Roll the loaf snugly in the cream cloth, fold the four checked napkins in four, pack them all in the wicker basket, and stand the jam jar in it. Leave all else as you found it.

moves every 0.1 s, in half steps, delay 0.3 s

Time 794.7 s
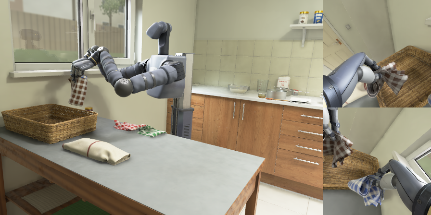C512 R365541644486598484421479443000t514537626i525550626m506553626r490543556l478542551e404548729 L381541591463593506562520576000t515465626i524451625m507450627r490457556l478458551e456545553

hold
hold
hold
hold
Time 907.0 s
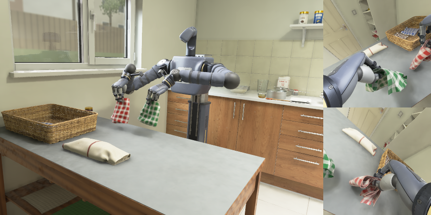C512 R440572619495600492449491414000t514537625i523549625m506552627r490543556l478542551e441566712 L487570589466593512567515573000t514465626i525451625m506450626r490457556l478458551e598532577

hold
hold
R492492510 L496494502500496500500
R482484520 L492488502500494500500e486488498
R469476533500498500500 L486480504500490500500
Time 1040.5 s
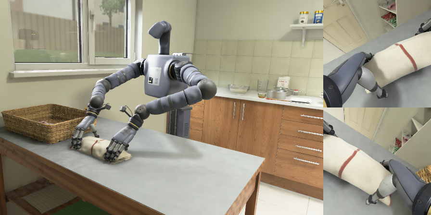C512 R415614536516598493444503417096t515485622i521609622m504610624r487609620l471606600e409555639 L456614508481597517557497582096t515513621i521393623m504392624r488394621l473398603e555539521

R506500506 L504500508t500507498i501497499m500497499r500494499l500495497
R506500506i500498501 L504500508t500512497i501494498
R504500508 L504500508i501493497
R504500508i501497501 L504498506
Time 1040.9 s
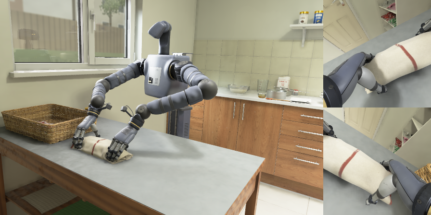C512 R416614537516598493444503417096t515485622i521610622m504610624r487610620l471607600e408556641 L456614509481597517557497582092t515503624i520397624m504395625r488396621l472397603e556538521

R506502508i501497501 L504498506t500501500
R506502508i501497501 L504500508e502490498
R506502508 L506500508i500502501e500490498
R506500506m500500499 L504498508e502496500
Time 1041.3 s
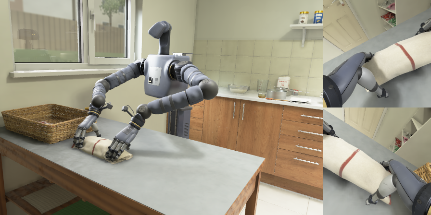C512 R416614539516598493443503418096t515485622i521610622m504610624r487610620l471607600e407556642 L457614511481597517557497582096t515515621i521389621m504390623r488390620l472393600e557538522

R506500508502500500500i500496501 L504500508i500503502e504502502
R506502508 L504500508
R506502508 L504500508i500503502m500501501
R506500508 L504500508i500504501m500501500
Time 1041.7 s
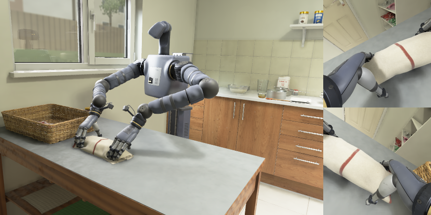C512 R417614540516598493443503418096t515485622i521610622m504610624r487610620l471607600e407557643 L458614512481597517557497582096t515516621i521389621m504390623r488390620l472393600e557537522

R506500508 L504500508i501505501
R504500506i501498501 L504500508i501502500
R504500504 L504502506i501498499
R502500502 L502502504i501496498
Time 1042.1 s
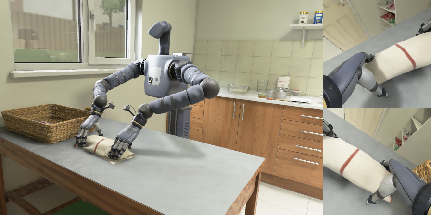C512 R419614541516598493443504418096t515485622i521608622m504610623r487610620l471607600e406557644 L459614513480597517557497582096t515516621i520390622m504391624r488390620l472393600e558537522

Li502496497
Li502496497
Rt500504502i500499500m500496502r500496501l501497503 Lt500496502i501501501m500503502r500504501l500503502
R498500500i500501500 L498500500t500496501i500504501m499500500r500507501l500505503
R496500498t500504501i500499500m501500500r500496501 L494500498t500491502i500507502m500501500r500507501l500505503
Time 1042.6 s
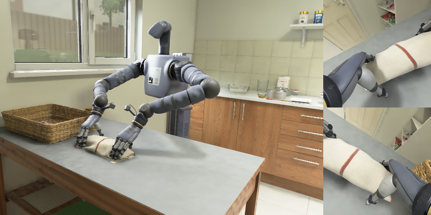C512 R419614542516598493443504418096t515485622i521609622m504610623r487610620l471607600e406557644 L460614514480597517557497582096t515515621i521392623m504391624r488390620l472393600e559537522

R492502498t500508502i500495502m500498500r500497501l500498502 L492500496t500487503i500509503m500503500r500505501l500503502
R492502498t500512503i500492503m500497500r500497500 L494500496t500488503i500508503
R492502498t500513503i500493503m500497501r500498500 L494500498t500505499i500499500m500502501r500497500l500498499
R492502498t500494498i500498501r500502500l500502499 L494502498502500500500t500509498i500495498m500500501
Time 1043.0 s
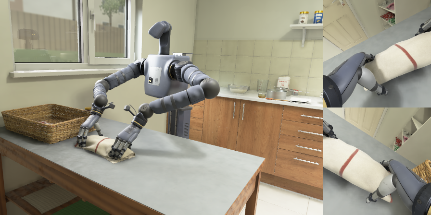C512 R419614542516598493444504418096t515489623i521609622m504608624r487606621l472604602e406557644 L459614514481597517557497582096t515510623i521396624m504392624r488396621l472397603e558537522

R494502498i500498501m499499501 Lt500509498i501494498r500496500
Rt500489497i500501500m499500501
Rt500496499 Li501496499r499498500
Li500499500
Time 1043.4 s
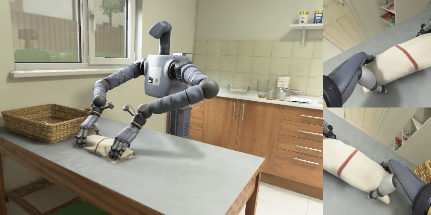C512 R417614541516598493444503417094t515495625i521603625m505605625r488605622l472602603e406557644 L458614513480596518557496582096t515509624i521397625m504395625r488396622l472397603e557538522

Rt500501501 Lr499498499
hold
Rt500512501i500494501m499494500r500493500l500495503 Lt500490501i500506501m500507500r500505500l500505503
Ri500488501m499489500r500488500l500491505 Lt500484501i500512501m500512500r500513500l500509504
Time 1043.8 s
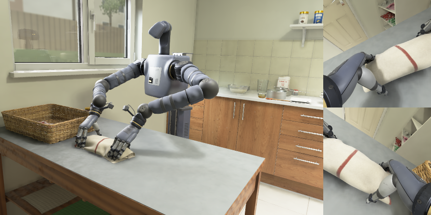C512 R417614541516598493444503417096t515488623i521605624m505605625r488606622l472604602e406557644 L458614513480596518557496582096t515511623i521394624m504394625r488395622l472396603e557538522

R498502502500502500500t500513501i500487501m499488500r500488500l500491504 Lm500512500r500513500l500509504
Rt500500502i500500501m499488500r500489500l500492504 Lt500496500i500508499m500511500r500512500l500507503
Rt500503501i500496501m500501500r500497500l500498501 Lt500496500i500503499m500505500r500506500l500504502
Rt500506501i500493501m500500501 L500500502i500505500m500505500r500505501
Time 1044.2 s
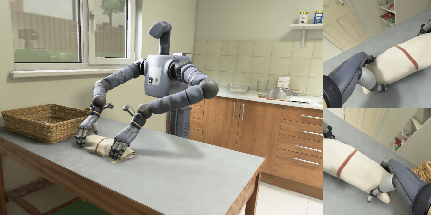C512 R417614541516599493444503417093t514492622i521601625m504599625r488597622l472597606e406557644 L458614513480596518557496582081t515499624i521404627m504403625r487402621l472403606e557538522

Rt501515502i500489501m500499501 Lt500496500i500502500m500501500r500506501l501504501
Rm500497500 Lt501491501i500506501m500502500
Lt501485501i500509501m500503500
Lt501482500i500511501m500504500
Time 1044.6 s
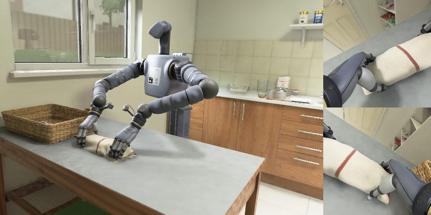C512 R417614541516599493443503418086t515496625i521598625m504596626r488592622l472594608e406557644 L458614513481596518557496582077t515499624i521406625m504409625r488408621l472409608e557538522

Rt500509501i500490501r500499500l500499500
Lr500505500l500501500
Rt501510501 Lt503485500i500512501m500502500r500506500l500502500
Ri500490501m500497500 Lt503487500i500511501
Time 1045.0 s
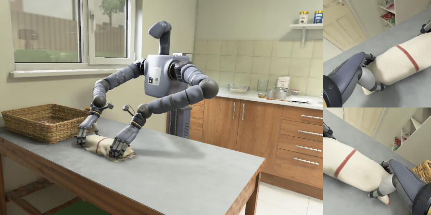C512 R417614541515599493443503418081t515501626i521598625m504596625r488592622l472594608e406557644 L458614513481596518557496582072t513496624i521405625m504412625r488410622l473412609e557538522

Lt503494500i500508501m499500500
Lt503496500m500499500
Li500507501
Ri500490501
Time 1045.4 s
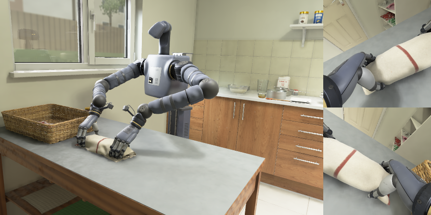C512 R417614541516599493443503418080t514501626i521597625m504596625r488592622l472593608e406557644 L458614513480596518557496582069t512493624i521405625m504413625r488413622l473413609e557538522

Lt502494500i500506500
Rr500499500 Lt502493500i500506500
Rm500497500l500499501 Lt502494500
Lt502495500r500504500l500501500
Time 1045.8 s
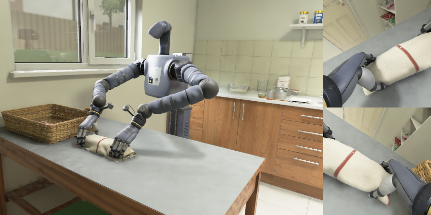C512 R417614541516599493443503418080t514501626i520597625m505595625r488592622l472593608e406557644 L458614513480596518557496582069t513494624i521407625m504413625r488413622l473414609e557538522

Lt501497500
Rt502511500 L500500502500500500500l500501500
Lt501498500i501504500
Ri500489501m500497500r500498500
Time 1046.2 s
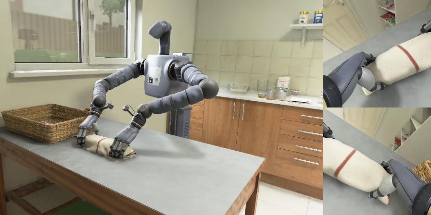C512 R417614541516599493443503418080t514501626i520597625m504595625r488591621l472592608e406557644 L458614513481596518557496582068t514493624i520408625m504413625r488413622l473414609e557538522

Rt502512500i500488501m500496500r500497500l500499500 L498500502
Rt502513501
Ri500488501m500495500r500497500l500499500
Rl500499501
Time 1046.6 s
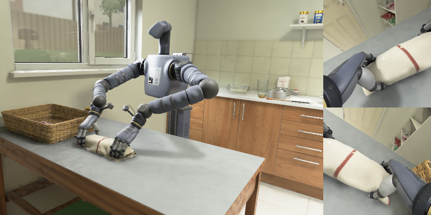C512 R417614541515599493443503418080t514501625i520597625m505595625r488591621l472592608e406557644 L458614513481597518557496582069t514494624i521409625m504413625r488415622l473415609e557538522

Lt501493500i500505501m500501500
Lt502487500i500508501m500503500
Lt502483500i500510501m500504500
Li500511500l500501500
Lt502485499m500503500r499504500
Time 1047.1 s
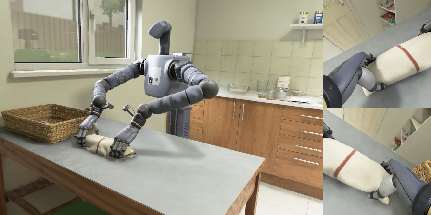C512 R417614541515599493443503418079t514500625i520596625m505593625r488589621l472590609e406557644 L458614513481597518557496582068t514494624i521409625m504413625r488415622l473415609e557538522

Lt502486499i501512500l500502500
Lt502485498i501512500m500503499r499505500
Ll500502500
Lt503489499i501511500m500502500r500505500l500502500
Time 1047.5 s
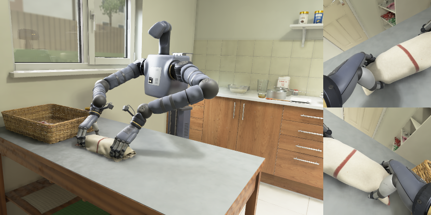C512 R417614541515599493443503418079t513500625i520596625m505592625r488588621l473589609e406557644 L458614513481597518557496582061t513489625i520410625m504416625r488415622l473416609e557538522

Rt502514501 Lt503493499r500505500l500503500
Lt503495500i501508500
Lt503495500r500504500
Lt503496500i501506500m500499500
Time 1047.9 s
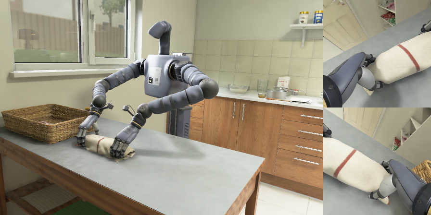C512 R416614541515599492443503418079t513500625i520596624m505592625r488588621l473589609e406557644 L458614513481597518557496582056t512486624i520412625m504419625r487418622l473418609e557538522

R502498500 Lt503497500
R502496500 L498496502i501505500
R502494498e496488498 L498494502t503497500
R502492498500498498500e496490496 L498492502
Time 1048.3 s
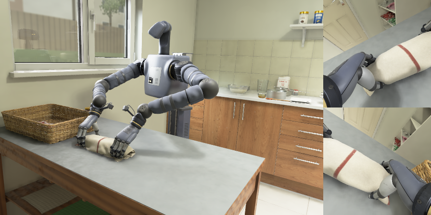C512 R416614541515599492443503418079t512500625i520596624m505592625r488588621l473589609e406557644 L458614513481597518557496582057t512488624i520413625m504420625r488420622l473420609e557538522

R504492498i501488501 L496492502t502497500
R504492500 L496490502i500504500
R504492500502500498500 L496490502
R504490498 L496490502
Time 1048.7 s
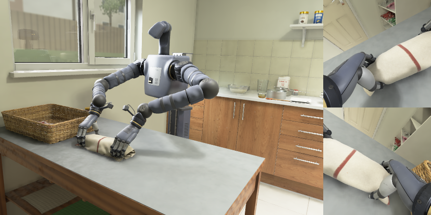C512 R416614541516598493443503418078t512500625i520596625m504592625r488588621l473589609e405556644 L458614513481597518556496582058t513489624i521414625m504419625r488422622l473420609e557538522

R502488498 L496488502
R502488498 L496486502
R504486498 L496486500498502502500t502497500
R504486498 L496486500
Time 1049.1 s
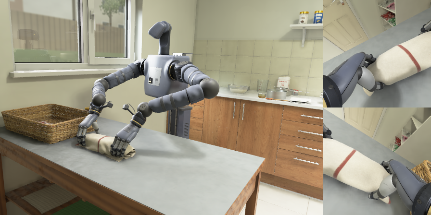C512 R417613541517598494443504418078t512500625i520596624m504591625r488588621l473589609e405555644 L458613513481597518556496582059t513490624i520414625m504419625r488422622l473420609e558537522

R504486498 L496486502m500499500
R504486498 L498486502
R504484498i500488501 L498486502
R504484498 L496486502
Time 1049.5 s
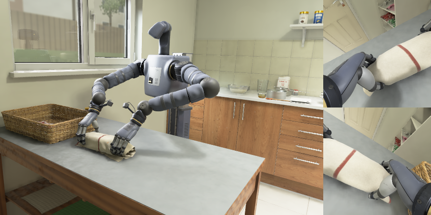C512 R417611541517598494443504418078t512500625i520596624m504591625r488588621l473589609e405554644 L458611513481597518557496582059t513490624i520414625m504419625r488422622l473420609e558536522

R504486500 L496486502
R504488500m500498500 L496486502
R502490498
L496494500
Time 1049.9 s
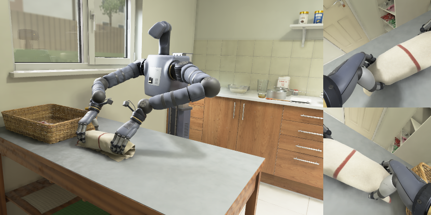C512 R417609541517598494443504418078t512500625i520596624m504591625r488588621l473589609e404553644 L458609513481597518557496582060t513491624i520414625m504418625r488422622l473420609e559536522

hold
hold
hold
R504494500 L496494502
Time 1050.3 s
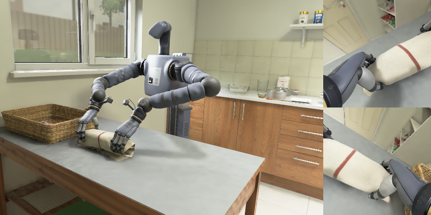C512 R417607541517598494443504418078t512500625i520596624m504591625r488588621l473589609e404553644 L458607513481597518557496582060t513491624i520414625m504418625r488422622l473420609e559535522

R504492500 L496490502
R504488498 L496486502
R504486498498498500500 L496486502
R504484498 L494484502
R504484498 L494484502
R504482498 L494480502
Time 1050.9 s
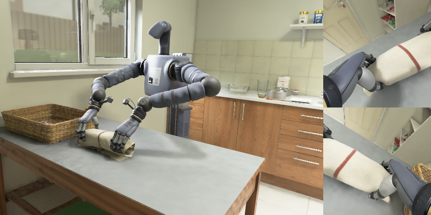C512 R417606541517598494443504418078t512500625i520596624m504591625r488588621l473589609e404552644 L458606513481597518557496582060t513491624i520414625m504418625r488422622l473420609e559535522

R504478498 L494478502
R504474498 L494474504
R504472500 L496472504
R504470500r500499500 L496470504
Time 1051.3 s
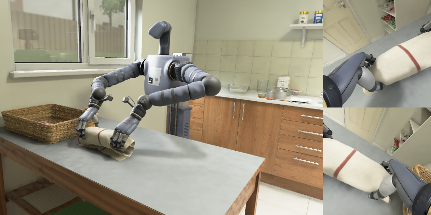C512 R417604541517598493443504418077t512500625i520596624m504591625r488588621l473589609e403552644 L458603513481597518557496582060t512491624i520414625m504418625r488422622l473420609e560534522

R504468500m500498500 L494470504
R504468500e494478498 L494468504
R504470500 L496468504
R506470500 L496470504
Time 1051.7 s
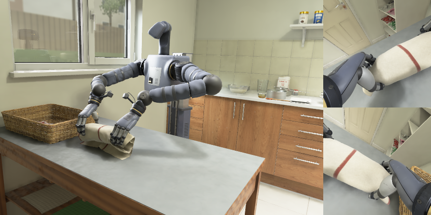C512 R417599542517598493443504418077t512501625i520596624m504591625r488587621l473589609e402549644 L458598513481597518557496582061t512491624i520414625m504418625r488422622l473420609e560533522

R506470500 L496470504
R504470500 L494470504
R504470500 L494470504
R504470500 L496470504
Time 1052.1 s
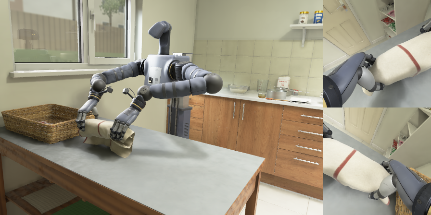C512 R417593542517598493443504418077t512500625i520595624m504591625r488587621l473589609e401546644 L458593514481597518557496582061t512491624i520414625m504418625r488422622l473420609e561531522

R504470500 L496468504
R504470500 L496470504
R504470500 L496470504
R504470500 L496470502
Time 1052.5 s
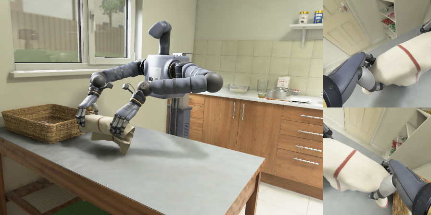C512 R416588542517598493443504418077t512500625i520595624m504591625r488587621l473589609e400543644 L457587514481597518557496582061t512491624i520414625m504418625r488422622l473420609e562530522

R504470500 L496470502e496484498
R504474500 L496474504e496486498
R504480500e498486498 L496480504
hold
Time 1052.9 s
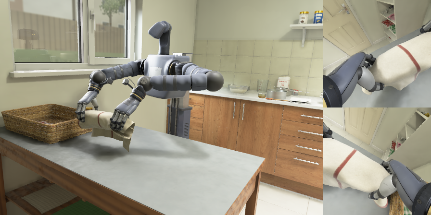C512 R416583543517598493443504418077t512500625i520595624m504591625r488587621l473589609e400541644 L457582514481597518557496582061t512492624i520414625m504418625r488422622l473420609e562529522

L496494502
hold
hold
L496496502
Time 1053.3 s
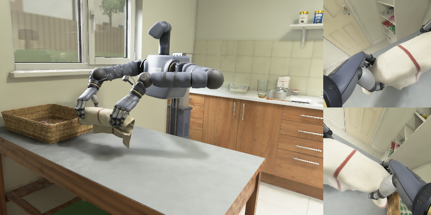C512 R416578543517598493443504418077t512500625i520595624m504591625r488587621l473589609e399539644 L457578514481597518557496582061t512492624i520414625m504418625r488422622l473420609e562526522

hold
hold
hold
hold
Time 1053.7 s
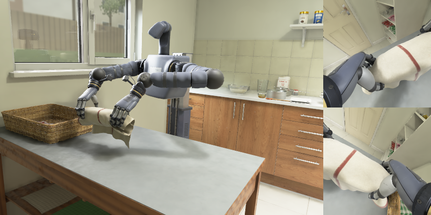C512 R416579543517598493443504418077t512500625i520595624m504591625r488587621l473589609e399539644 L457578514481597518557496582061t512492624i520414625m504418625r488422622l473420609e562526522

hold
hold
R504494500 L496494502
R504490500 L496490504
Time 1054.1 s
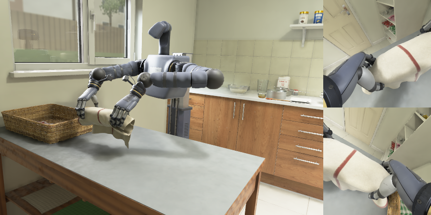C512 R416579543517598493443504418077t512500625i520595624m504591625r488587621l473589609e399539644 L457578514481597518557496582061t512492624i520414625m504418625r488422622l473420609e562526522

R502484500 L494486504
R500480502 L492482506
R500476502500500502500 L490476506
R498474502 L490472506
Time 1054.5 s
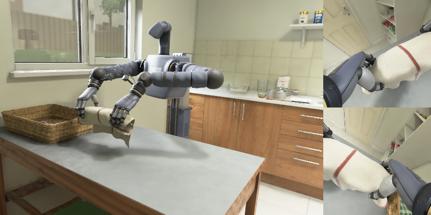C512 R416578543517598493443504418077t512500625i520595624m504591625r488587621l473589609e399539644 L457577514481597518557496582061t512492624i520414625m504418625r488422622l473420609e562526522

R500472502 L490472506
R498472502 L490474508t504495501
R498472502 L490472508500500502500
R498474502 L490472508
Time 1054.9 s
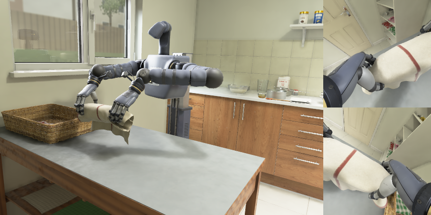C512 R415574544516599493443503418077t511501625i520595624m504591625r488587621l473589609e398536645 L456573515481597518557496582061t511492624i520414625m504418625r488422622l473420609e561525522

R498474504 L488474508t504492500i501505500m500501500
R494474506 L484476510t504488499i501507500m500502500
R488478510 L480478514t504486499i501508500
R484482514 L474482519t504488500
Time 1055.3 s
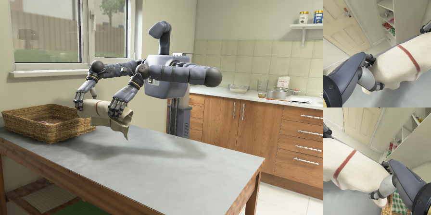C512 R414569544516599493443503418077t511501625i520595624m504591625r488587621l473589609e398534645 L455568516481596518557496582061t511492624i520414625m504418625r488422622l473420609e560524521

R480486518 L470484523t504497500i501504500m500499500
R478486520 L469484525
R478486520e487490524 L469486525
R478486520 L469488525
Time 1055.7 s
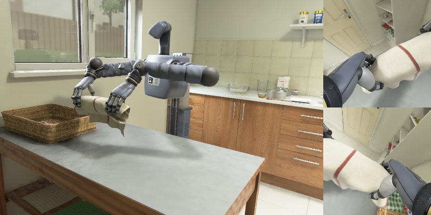C512 R411565547516599493443503418077t511501625i520596624m504591625r488587621l473589609e396533647 L452565518481596518557496582058t511490624i520413625m504420625r488422622l473420609e556524520

R476486521 L469488525
R476488521 L469486525
R476488521 L467486525
R474488523 L467488527
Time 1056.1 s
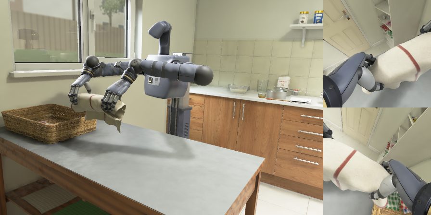C512 R404563552516599493443503418077t511501625i520595624m504591625r488587621l473589609e393531653 L445563524481596518557496582061t511492624i520414625m504419625r488422622l473420609e549523519

R471490525 L463490529
R467494525 L459492531
R465496527 L457494533498500502500
R465496529 L457496533
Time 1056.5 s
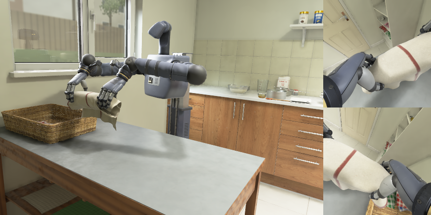C512 R398561557516599493443503418077t511501625i520595624m504591625r488587621l473589609e391531658 L439561529481596518557496582060t511492624i520414625m504419625r488422622l473420609e542522518

R465496529498498500500 L457496533
R465496527e491496530 L457496533
R465496527500498500500e493496528 L457496533500498502500
R463496527e493494528 L457496533
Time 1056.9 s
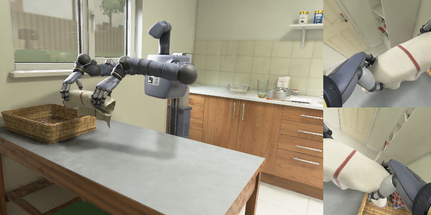C512 R391561562516599493443503418077t511501625i520595624m504591625r488587621l473589609e389532664 L432561534481597517556497582061t511492624i520414625m504419625r488422622l473420609e531522518

R463498529e493496528 L455496533
R463496529500498500500e495502526 L455496533t504495501e446492513
R463496527e497504524 L457494533
R465498527e497502524 L457496533
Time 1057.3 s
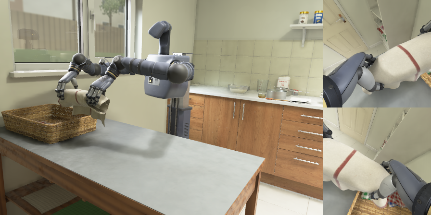C512 R381561569516599493443503418077t511501625i520595624m504591625r488587621l473589609e387531671 L422561541480596517556496583061t511492624i520414625m504419625r488422622l473420609e521522519

R465498529e497502524 L457496533t504493500
R465496527500498498500e496496520 L457496533t504489500i501506501m500501500
R465496527 L457496533498498502500t504487500i501507501
R465496525500498500500 L457496531t504489500
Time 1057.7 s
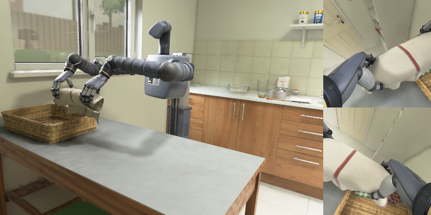C512 R372561575515599493444503417077t511501625i520595624m504591625r488587621l473589609e386532677 L414561548481597517556496583061t511492624i520414625m504419625r488422622l473420609e510521522

R465496525 L459494531t505491500i501508500
R466496523 L459496529500500502500t505491500i501508500
R466496523500498500500 L459496529
R467496525 L459496531
